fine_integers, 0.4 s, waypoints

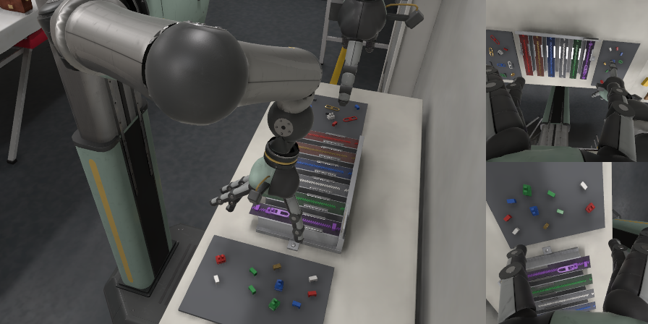R 379 -234 114, -12 -16 -98, -99 13 10, 126, tips 0 -76 145, 23 103 129, 0 74 147, -23 103 129. L 483 -49 356, 0 0 -100, 0 -100 0, 126, tips 0 76 145, 23 -101 131, 0 -74 147, -23 -101 131. Base. Camera 511 -760 761, -23 70 -67, 95 31 0
37933,-23429,11423,19476,-22113,586,12610,0,-7555,14499,2303,10270,12914,0,7366,14673,-2303,10270,12914,48321,-4858,35564,-31391,1,38,12610,0,7553,14500,2303,-10071,13093,0,-7408,14653,-2303,-10070,13093,0,0,0

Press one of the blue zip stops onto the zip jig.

39943,-28394,13713,19992,-20313,3801,12610,0,-7528,14510,2303,10210,12874,0,7360,14675,-2303,10210,12874,48323,-4871,35560,-31405,0,18,12610,0,7575,14485,2303,-10304,12865,0,-7408,14653,-2303,-10304,12865,6,-3,1
